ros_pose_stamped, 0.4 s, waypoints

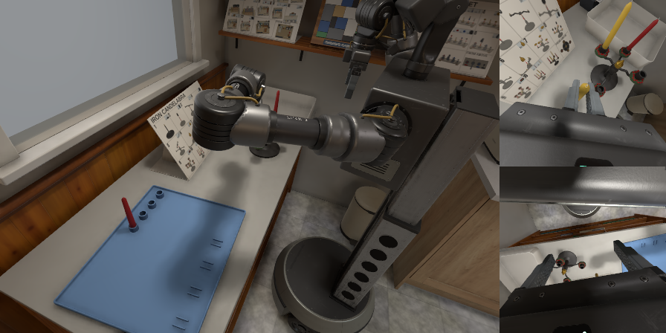R 210 15 462, 0 0 -100, -26 97 0, 110. L 542 116 288, 45 -54 -71, -77 -63 0, 14. Base. Camera 73 863 766, 37 -67 -64, -84 -54 8
right_pose: {position: {x: 0.2100, y: 0.0149, z: 0.4623}, orientation: {x: -0.131, y: 0.991, z: 0.000, w: 0.001}}
right_gripper: {position: 0.1100}
left_pose: {position: {x: 0.5420, y: 0.1158, z: 0.2877}, orientation: {x: 0.836, y: -0.395, z: 0.345, w: 0.163}}
left_gripper: {position: 0.0140}
base: {forward: 0.0000, left: 0.0000, turn_left: 0.000}

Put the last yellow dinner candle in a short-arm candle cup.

right_pose: {position: {x: 0.2098, y: 0.0146, z: 0.4624}, orientation: {x: -0.131, y: 0.991, z: 0.000, w: 0.001}}
left_pose: {position: {x: 0.4909, y: -0.0219, z: 0.3199}, orientation: {x: 0.811, y: -0.443, z: 0.336, w: 0.182}}
left_gripper: {position: 0.0072}
